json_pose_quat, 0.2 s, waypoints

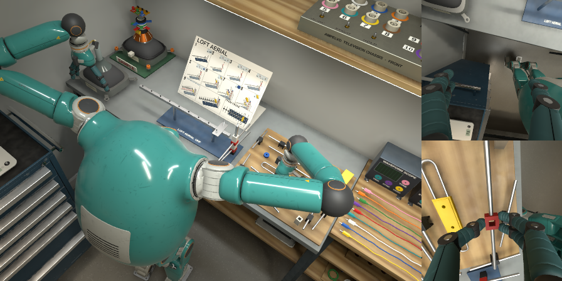R 302 -400 85, -11 4 -99, -95 29 12, 19, tips 0 -18 145, 12 18 146, -12 18 146. L 215 377 334, 0 0 -100, 0 -100 0, 126, tips 0 75 145, 12 -74 147, -12 -74 147. Base. Camera -432 -409 1186, 57 24 -78, 46 -89 6
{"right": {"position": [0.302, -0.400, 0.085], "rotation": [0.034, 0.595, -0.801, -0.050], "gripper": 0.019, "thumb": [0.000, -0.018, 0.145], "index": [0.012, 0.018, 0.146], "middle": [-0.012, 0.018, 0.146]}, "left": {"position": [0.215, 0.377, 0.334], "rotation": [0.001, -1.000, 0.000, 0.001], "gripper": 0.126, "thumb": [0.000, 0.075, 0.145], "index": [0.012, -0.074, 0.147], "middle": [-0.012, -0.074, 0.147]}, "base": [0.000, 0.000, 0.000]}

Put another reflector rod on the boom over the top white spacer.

{"right": {"position": [0.315, -0.377, 0.105], "rotation": [0.030, 0.531, -0.845, -0.052], "gripper": 0.005, "thumb": [0.000, -0.006, 0.140], "index": [0.012, 0.008, 0.143], "middle": [-0.012, 0.009, 0.143]}, "left": {"position": [0.215, 0.377, 0.333]}}
